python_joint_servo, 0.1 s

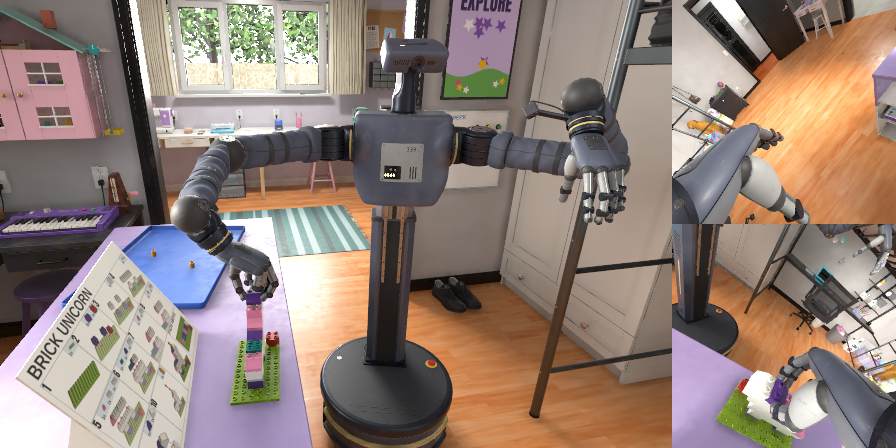R joints 92 49 -104 60 135 -84 -98, 564 -332 162, -1 0 -100, -22 98 0, 26, tips 15 25 124, 24 66 125, 7 66 125, -11 43 56, -22 42 51. L joints 81 61 -48 110 71 -97 40, 525 309 373, 0 0 -100, -100 0 0, 96, tips 15 12 123, 21 -106 124, 4 -106 125, -13 -107 122, -28 -104 102. Torso joints 706. Base. Camera 1285 -90 614, -93 -8 -36, -9 100 0
right.servo_j([1.607, 0.862, -1.820, 1.049, 2.351, -1.467, -1.707])
right.gripper.move(0.026)
right.move_thumb(0.015, 0.025, 0.124)
right.move_index(0.024, 0.066, 0.125)
right.move_middle(0.007, 0.066, 0.125)
right.move_ring(-0.011, 0.043, 0.056)
right.move_little(-0.022, 0.042, 0.051)
left.servo_j([1.421, 1.073, -0.840, 1.926, 1.243, -1.690, 0.699])
left.gripper.move(0.096)
left.move_thumb(0.015, 0.012, 0.123)
left.move_index(0.021, -0.106, 0.124)
left.move_middle(0.004, -0.106, 0.125)
left.move_ring(-0.013, -0.107, 0.122)
left.move_little(-0.028, -0.104, 0.102)
torso.move(0.706)
base.move(0.000, 0.000, 0.000)

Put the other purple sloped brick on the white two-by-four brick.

right.servo_j([1.605, 0.861, -1.819, 1.052, 2.350, -1.463, -1.705])
right.gripper.move(0.011)
right.move_thumb(0.017, 0.050, 0.116)
right.move_index(0.022, 0.054, 0.121)
right.move_middle(0.006, 0.053, 0.120)
right.move_ring(-0.011, 0.043, 0.055)
